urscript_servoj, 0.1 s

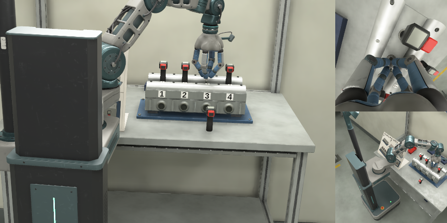R joints 12 35 35 70 -1 75 150, 541 -375 162, 0 0 -100, -96 27 0, 12, tips 0 -16 157, 15 0 157, 0 15 158, -16 0 157. Torso joints 578. Base. Camera -1333 -370 660, 94 7 -33, 9 -100 4
servoj([0.2175, 0.6035, 0.6096, 1.2271, -0.0175, 1.3036, 2.6127])
rq_move(235)
set_thumb([0.000, -0.016, 0.157])
set_index([0.015, 0.000, 0.157])
set_middle([0.000, 0.015, 0.158])
set_ring([-0.016, 0.000, 0.157])
set_torso([0.578])
set_base([0.000, 0.000, 0.0000])

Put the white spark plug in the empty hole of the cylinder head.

servoj([0.2177, 0.6032, 0.6094, 1.2280, -0.0189, 1.3020, 2.6093])
rq_move(230)
set_thumb([0.000, -0.018, 0.157])
set_index([0.017, 0.000, 0.157])
set_middle([0.000, 0.018, 0.158])
set_ring([-0.018, 0.000, 0.157])
set_base([0.000, 0.000, -0.0001])
